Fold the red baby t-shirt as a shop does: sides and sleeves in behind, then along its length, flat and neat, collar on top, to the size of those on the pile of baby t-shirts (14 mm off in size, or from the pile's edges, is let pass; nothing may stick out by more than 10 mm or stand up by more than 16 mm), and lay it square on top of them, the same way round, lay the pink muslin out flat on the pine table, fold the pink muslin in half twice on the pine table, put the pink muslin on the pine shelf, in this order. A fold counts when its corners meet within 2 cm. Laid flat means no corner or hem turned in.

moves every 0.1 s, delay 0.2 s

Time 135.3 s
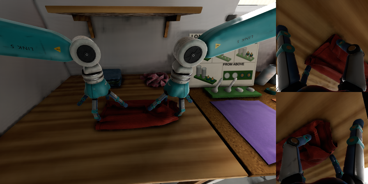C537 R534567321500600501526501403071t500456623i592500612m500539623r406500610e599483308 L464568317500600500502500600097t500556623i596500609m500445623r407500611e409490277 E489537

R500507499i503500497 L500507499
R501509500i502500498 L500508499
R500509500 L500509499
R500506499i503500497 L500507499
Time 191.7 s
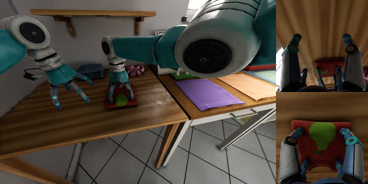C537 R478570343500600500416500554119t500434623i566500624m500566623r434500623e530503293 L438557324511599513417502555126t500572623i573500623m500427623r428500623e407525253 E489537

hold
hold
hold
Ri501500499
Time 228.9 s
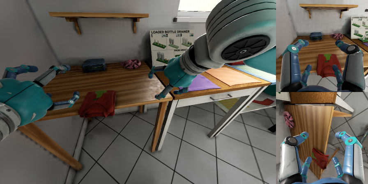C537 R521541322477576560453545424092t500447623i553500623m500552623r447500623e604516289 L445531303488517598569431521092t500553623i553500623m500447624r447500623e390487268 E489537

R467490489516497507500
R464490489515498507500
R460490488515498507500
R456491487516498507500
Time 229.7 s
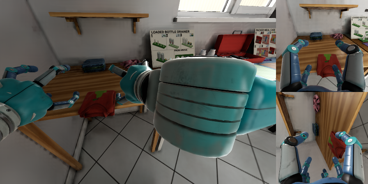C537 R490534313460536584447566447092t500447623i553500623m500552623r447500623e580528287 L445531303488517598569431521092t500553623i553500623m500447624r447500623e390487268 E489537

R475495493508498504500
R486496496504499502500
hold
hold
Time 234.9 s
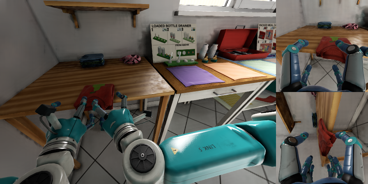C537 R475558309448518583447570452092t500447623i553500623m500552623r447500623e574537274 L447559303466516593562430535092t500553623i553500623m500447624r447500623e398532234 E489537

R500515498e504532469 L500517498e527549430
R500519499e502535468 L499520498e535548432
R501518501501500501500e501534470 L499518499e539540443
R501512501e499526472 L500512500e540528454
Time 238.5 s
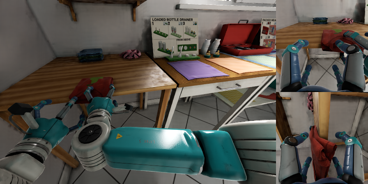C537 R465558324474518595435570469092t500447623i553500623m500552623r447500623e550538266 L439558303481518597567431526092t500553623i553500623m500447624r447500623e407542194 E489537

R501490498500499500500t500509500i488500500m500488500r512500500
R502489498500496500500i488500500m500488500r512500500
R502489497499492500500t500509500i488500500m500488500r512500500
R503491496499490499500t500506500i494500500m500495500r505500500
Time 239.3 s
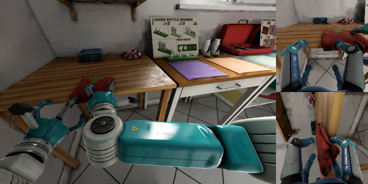C537 R466552322464519591440570462054t500466623i534500623m500533623r466500623e557539269 L439558303481518597567431526092t500553623i553500623m500447624r447500623e407542194 E489537

R500499500t500503500i498500500m500498500r502500500
Rt500504499i493500499m500494499r506500499
Rt500508498i488500497m500488497r512500497
Rt500499501i502500501m500502501r499500501
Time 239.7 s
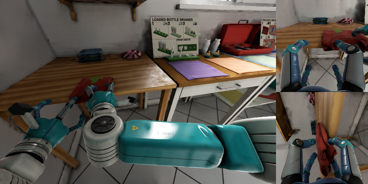C537 R466552322464519591439570461045t500471623i529500623m500529622r471500622e557539269 L439558303481518597567431526092t500553623i553500623m500447624r447500623e407542194 E489537

hold
hold
Rt500498500
Ri501500500r498500500
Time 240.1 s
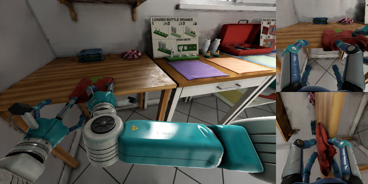C537 R465552322463519591439570461043t500471623i528500623m500528623r473500623e557539269 L439558303481518597567431526092t500553623i553500623m500447624r447500623e407542194 E489537

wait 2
R501496500499494500500
R501494501498488499500
R502494503498484499500
R502495502498483499500
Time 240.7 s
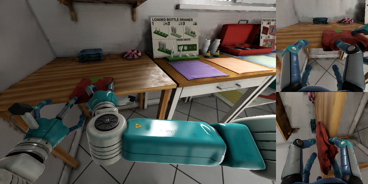C537 R466552322458520589442569457047t500470623i529500623m500530623r470500623e559539270 L439558303481518597567430526092t500553623i553500623m500447624r447500623e407542194 E489537

R502496502499482499500
R503497502500482500500
R503498502500484500500
R502499502500486500500
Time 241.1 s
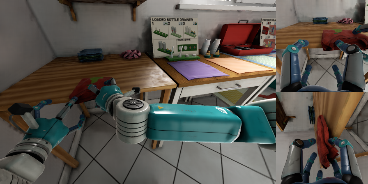C537 R466550323438523575456569443047t500470623i529500623m500530623r470500623e570536278 L439558303481518597567431526092t500553623i553500623m500447624r447500623e407542194 E489537

R501499501500492500500
R501499501500497500500
Ri502500500
Ri503500500
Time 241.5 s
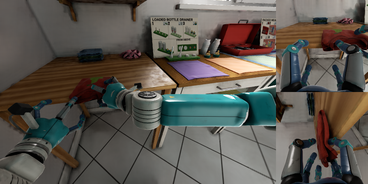C537 R466550324427523564465569436047t500470623i528500623m500530623r470500623e577531284 L439558303481518597567431526092t500553623i553500623m500447624r447500623e407542194 E489537

Rt500504500i497500501m500496500r504500500
Rt500505500i497500501m500495500r505500500
R500498500i496500501m500495500r505500500
Rt500505500i495500500m500495500r505500500
Rt500505500i494500500m500495500r505500500
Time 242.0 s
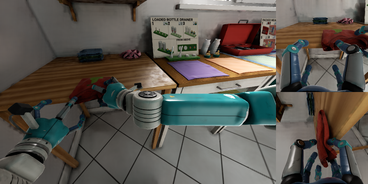C537 R466551324427523564466569436040t500474623i526500623m500527623r473500623e577531284 L439558303481518597567431526092t500553623i553500623m500447624r447500623e407542194 E489537

Rt500505500i494500500m500495500r505500500
Rt500505500i494500500m500494500r505500500
Rt500505500i494500500m500494500r505500500
Rt500505500i494500500m500494500r505500500
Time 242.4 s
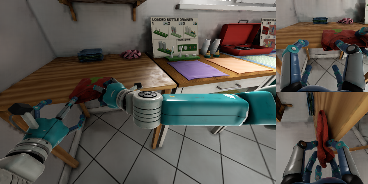C537 R466550324427523564466569436029t500479623i520500624m500522623r479500623e577531284 L439558303481518597567431526092t500553623i553500623m500447624r447500623e407542194 E489537

Rt500505500i494500500m500494500r505500500
Rt500505500i493500499m500494499r506500500
Rt500505500i493500499m500493499r506500500
Rt500506500i492500499m500493500r506500500
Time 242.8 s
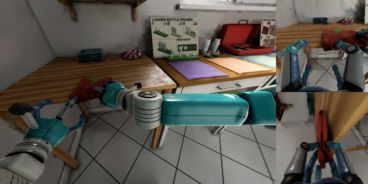C537 R466550324426523564466569436017t500485623i515500624m500515624r484500624e577531284 L439558303481518597567431526092t500553623i553500623m500447624r447500623e407542194 E489537

Rt500507499i492500498m500494499r507500499
Ri490500498m500492499r508500499
Rt500503498i495500497m500491498r509500498
Rt500504498i493500497m500495498r507500498
Rt500510495i486500493m500488493r512500493
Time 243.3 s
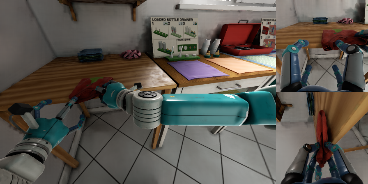C537 R466550324426523564466569436012t500487625i512500626m500512626r488500626e577531284 L439558303481518597567431526092t500553623i553500623m500447624r447500623e407542194 E489537

Rt500515492i479500488m500481488r520500488
Rt500519489i473500483m500475483r526500483 L501498501
R500499500m500476485r525500484 L504497505
Rt500518490 L506496511
R500500500i474500484 L508495515500499500500
L508495517
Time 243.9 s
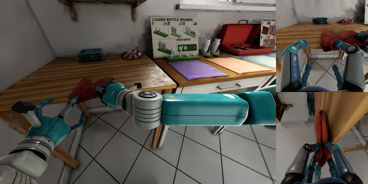C537 R466551324427523564466569436009t500489624i511500625m500511624r489500625e577531284 L440557305481518597567431526092t500553623i553500623m500447624r447500623e407543195 E489537

L507496518500499500500
R500499499 L506496518t500494500i495500500m500504500r504500500
R500500499 L505496515
L503497511t500488500i489500500m500510500r510500500
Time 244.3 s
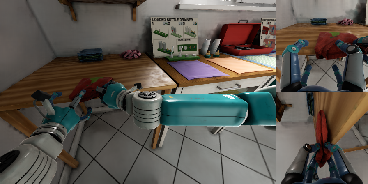C537 R466551324427523564466569436009t500489624i511500625m500511624r489500625e577531284 L443556312479517596567431527092t500553623i553500623m500447624r448500623e411545202 E489537

L501498508i489500500m500511500r511500500
L500498505i495500500m500510500r510500500
L500498502t500496500i495500500m500505500r505500500
L500497501t500495500i495500500m500505500r505500500
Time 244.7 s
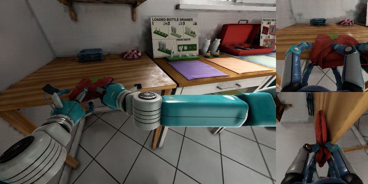C537 R466551324427523564466569436009t500489624i511500625m500511624r489500625e577531284 L444556317479517596567431527070t500541623i542500623m500457624r458500623e413545207 E489537

L500493500t500495500m500505500r505500500
L499490500t500494500i495500500m500506500r506500500
L499489500499500500500i495500500m500506500r505500500
L499489500498500500500t500498499i498500499m500502499r502500499
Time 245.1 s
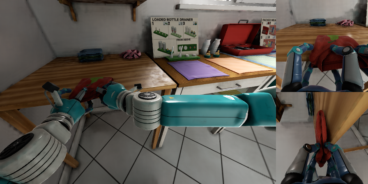C537 R466551324427523564466569436009t500489624i511500625m500511624r489500625e577531284 L444554318479517596567431527059t500536624i538500623m500463624r464500624e413545208 E489537

L498490500t500494498i492500498m500508498r508500498
L498492502t500499500i497500500m500501500r502500500
L498495504
L499497504i501500501r498500501
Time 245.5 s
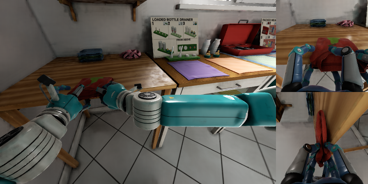C537 R466551324426523564466569436009t500489624i511500625m500511624r489500625e577531284 L443551318480519596567431528047t500530622i532500622m500469623r470500622e412545208 E489537

L500498502m500499500r499500500
hold
Lr499500500
hold
Lr498500500
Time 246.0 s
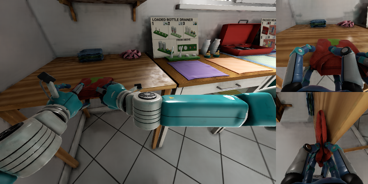C537 R466551324427523564466569436009t500489624i511500625m500511624r489500625e577531284 L443550319479519596567431528049t500531623i532500623m500469623r469500623e411544210 E489537

L501499501m500498501
L501500501t500495500i495500500m500504500r504500500
L501500501
Lt500495500i495500500m500504501
Lt500495500i495500500m500504501r504500501
Lt500495500i495500500m500504501r504500501
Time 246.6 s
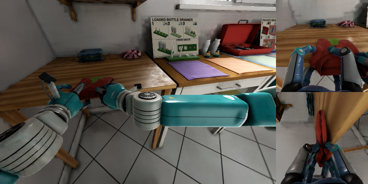C537 R466551324426523564466569436009t500489624i511500625m500511624r489500625e577531284 L443550319479519596567431528042t500528623i529500623m500472623r472500623e412545210 E489537

Lt500495500i495500500m500505500r505500500
Lt500495500i495500500m500506500r506500500
Lt500495500i495500500m500506500r506500500
Lt500495500i495500500m500506500r505500500
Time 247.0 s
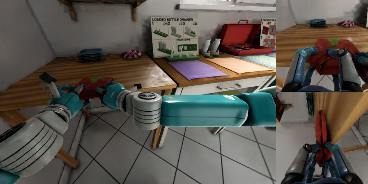C537 R466551324426523564466569436009t500489624i511500625m500511624r489500625e577531284 L443551320479519596567431528032t500522623i523500623m500476624r476500623e412545210 E489537

Lt500495500i494500500m500506500r506500500
Lt500495500i494500500m500507500r506500500
Lt500495499i494500499m500507499r506500499
Lt500494500i494500499m500507499r507500499
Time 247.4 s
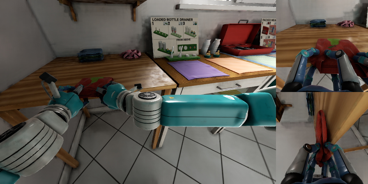C537 R466551324426523564466569436009t500489624i511500625m500511624r489500625e577531284 L443550320479519596567431528020t500516623i518500624m500483624r482500624e412545210 E489537

Lt500494500i493500499m500508499r507500499
Lt500494500m500508499r507500499
Lt500497499i493500499m500509498r509500499
Li495500498m500505497r510500498
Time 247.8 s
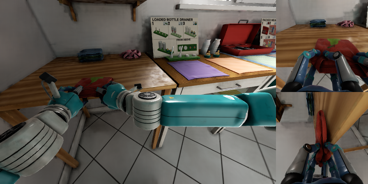C537 R466551324426523564466569436009t500489624i511500625m500511624r489500625e577531284 L443550320480519596567431528012t500512625i514500624m500487625r485500625e412545210 E489537

Lt500491496i490500495m500513494r511500495
Lt500485493i482500490m500520489r518500489
Lt500481489i476500485m500527483r524500483
hold
Lr523500485
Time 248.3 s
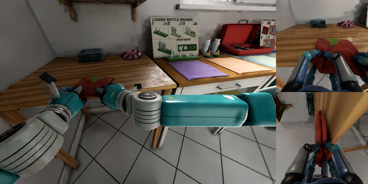C537 R466551324426523564466569436009t500489624i511500625m500511624r489500625e577531284 L443550320480519596567431528008t500510625i512500624m500489625r488500625e412545210 E489537

R500498500 L500497500m500525484
R500494501 L500494501502500500500
R500489502 L500490502504500500500
R500483504500501500500 L500486503505500501500
R500480505500502499500 L500482505506500502500
R500478506 L500480506507500501500
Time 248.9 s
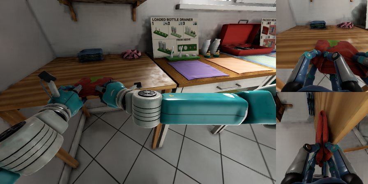C537 R466550324426523564466569436009t500489624i511500625m500511624r489500625e577530285 L443549320479517596567430526008t500510624i512500624m500489625r488500624e412545210 E489537

R500478506499501499500 L500480505507500501500
R500478505e499487514 L500480505507500501500
R500478504500501500500e499488513 L501480506507500501500
R501479505500502500500 L501480506506501502500
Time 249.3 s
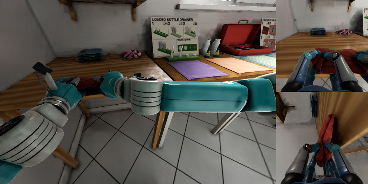C537 R466541327428524565465569436009t500489624i511500625m500511624r489500625e577526289 L443541323479507598568430520008t500510624i512500624m500489625r488500624e412544212 E489537

R502479506500502500500 L501480506506501502500
R502478506500502500500 L501479506506502501500
R502478506 L502479507506502500500e495496511
R502479506500502500500 L502479507506502501500
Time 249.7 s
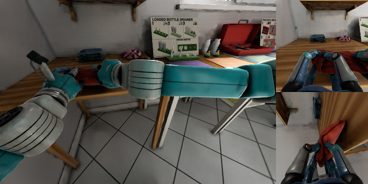C537 R466533329430524567464569437009t500489624i511500625m500511624r489500625e576522294 L444533325480498598570430513007t500510624i512500624m500489625r488500624e412544215 E489537

R503479505 L503480507506502501500
R503480505500502500500 L503480507506502501500
R503481505 L503482507505502501500
R503485504 L502485505504502501500
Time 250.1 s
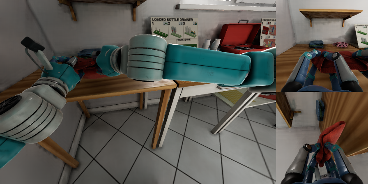C537 R467524332431524568462568438009t500489624i511500625m500511624r489500625e576518298 L445525329483489598571430504007t500510624i512500624m500489625r488500624e410543220 E489537

R502489502500501500500 L502489503503502500500
R501493501 L501493501502501500500
hold
hold
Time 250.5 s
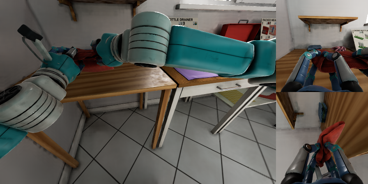C537 R468518334432524570461568438009t500489624i511500625m500511624r489500625e576515300 L446519331486483598572431498007t500510624i512500624m500489625r488500624e410542223 E489537

hold
hold
hold
hold
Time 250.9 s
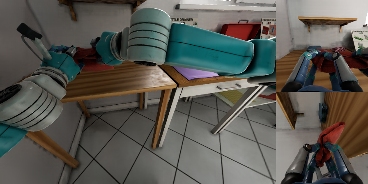C537 R468518334433524570461568438009t500489624i511500625m500511624r489500625e576514300 L446519331486482597572431498007t500510624i512500624m500489625r488500624e410542223 E489537

hold
hold
hold
hold
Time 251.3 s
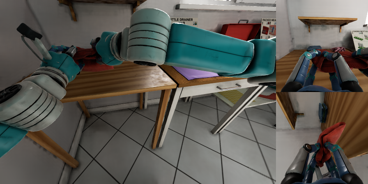C537 R468518334433524570461568438009t500489624i511500625m500511624r489500625e576515300 L446519331486483597572431498007t500510624i512500624m500489625r488500624e410542223 E489537

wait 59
R504497498500502500500 L503497501500502500500
R507496498500504500500 L506496504500505500500
R510495498500506500500 L509495507501509500500
R511495498500507500500 L511495509501511500500
R512495498501508500500 L512495510501511500500
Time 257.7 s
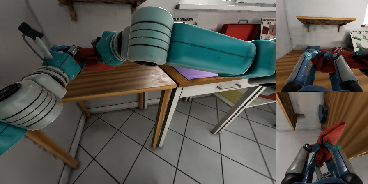C537 R470518334435524572459568439009t500489624i511500625m500511624r489500625e576515300 L447518332489483598572431495007t500510624i512500624m500489625r488500624e409541224 E489537

R513495498501508500500 L513495510501511500500
R513495498500508500500 L514495510501512500500
R512495499500508500500 L514495510501512500500
R512495500500508500500 L514496511501511500500
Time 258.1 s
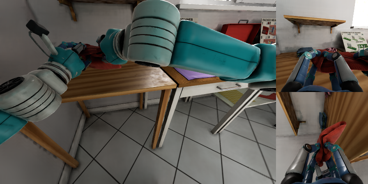C537 R475516334443524579453569445009t500489624i511500625m500511624r489500625e576517298 L452517337505481598570431483007t500510624i512500624m500489625r489500624e405539228 E489537

R512496500500508500500 L515497511501511500500
R511497500500508500500 L516496511501512500500
R510498500500509500500 L516497511501512499500
R511497501500509500500 L517497512500511499500
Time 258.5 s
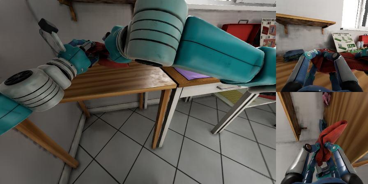C537 R480515334453524585446568450009t500489624i511500625m500511624r489500625e576519297 L459516341522480595566431470007t500510624i512500624m500489625r489500624e404536234 E489537

R511497501500509500500 L519498513500511500500
R511497501500509500500 L519497513500511500500
R510498501500509500500 L519497513500512500500
R509498501500509500500 L519497512500512500500
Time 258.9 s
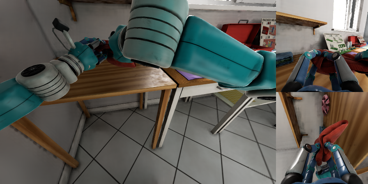C537 R485515335464524590440568458008t500489624i511500625m500511624r489500625e574521295 L467516347538479590560431459007t500510624i512500624m500489625r489500624e406534239 E489537

R508498500500509500500 L519498511500511500500
R507497500500508499500 L518497510499511501500
R506497501499507499500 L518497510498511502500
R505497503499507500500 L518497511497510503500
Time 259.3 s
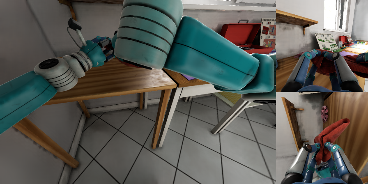C537 R489515336476524594435568466008t500489624i511500625m500510624r489500625e571522294 L475515352553479583552431450007t500510624i512500624m500489625r489500624e415535244 E489537

R504497503499507500500 L518496511497510503500
R503497503499507500500 L516496509497510503500
R502497502499507500500 L515496508497510503500
R501497501499506500500 L511497506496509504500
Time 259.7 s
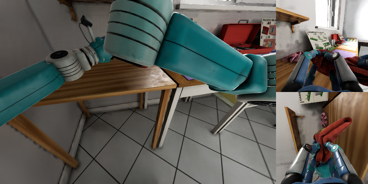C537 R492514337487526596432568472008t500489624i511500625m500510624r489500625e567522294 L483515357566484574546431444007t500510624i512500624m500489625r489500624e417530252 E489537

R501497501499505500500 L508496504495507506500
R501498500499504500500 L505496502494505508500
R501498500499503500500 L504495502493503508500
R501497499499503500500 L503495502493503508500
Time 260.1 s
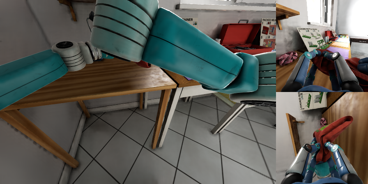C537 R493514339496528596430568477008t500489624i511500625m500510624r489500625e564522294 L488515359576493565543430443007t500510624i512500624m500489625r489500624e415522260 E489537

R500497499499503500500 L503496501493503509500
R499498499500502500500 L502497501494503509500
R500498499500502500500 L501496501495502508500
L501497500496501506500
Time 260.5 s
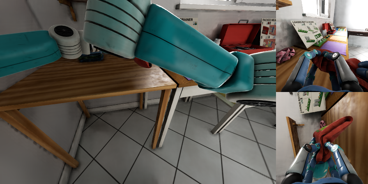C537 R493514339501529596429568480008t500489624i511500625m500510624r489500625e561522293 L490514360579509561548430448007t500510624i512500624m500489625r489500624e406509268 E489537

R500498498500501500500 L500496499497501504500
L501498499498501502500
hold
hold
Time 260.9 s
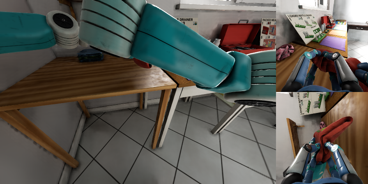C537 R494514339503529596429568482008t500489624i511500625m500510624r489500625e560522293 L490514360579520558553431451007t500510624i512500624m500489625r489500624e403498273 E489537

L500497500
hold
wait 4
Le503509497
L501498499e507519494
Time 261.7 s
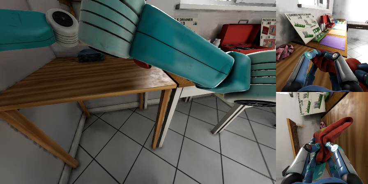C537 R494514339503529596429568482008t500489624i511500625m500510624r489500625e560522293 L490514360579521558553431451007t500510624i512500624m500489625r489500624e403498273 E489537

L501499499e511523492
R500497499 Le514524492
Le516524491
Le519525491
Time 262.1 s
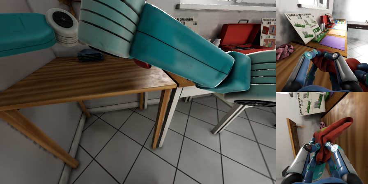C537 R494514339503529596429568482008t500489624i511500625m500510624r489500625e560522293 L490514360579520558554431451007t500510624i512500624m500489625r489500624e405504271 E489537

Le521523491
L501499499e523521491
Le524518492
L500499499
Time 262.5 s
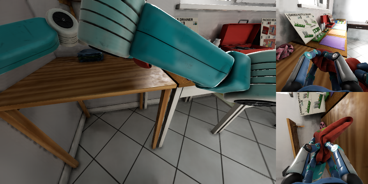C537 R494514339503529596429568482008t500489624i511500625m500510624r489500625e560522293 L490514360579520558553431451007t500510624i512500624m500489625r489500624e413514267 E489537

hold
hold
hold
hold
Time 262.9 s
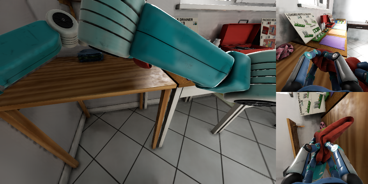C537 R494514339503529596429568482008t500489624i511500625m500510624r489500625e560522293 L490514360579520558554431451007t500510624i512500624m500489625r489500624e419519265 E489537

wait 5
Le504501500
Le511505498
Le518509496
Le521510496
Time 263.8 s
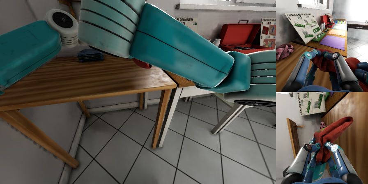C537 R494514339503529596429568482008t500489624i511500625m500510624r489500625e560522293 L490514360579520558554431451007t500510624i512500624m500489625r489500624e419519265 E489537

Le522508496
Le516505497
hold
hold
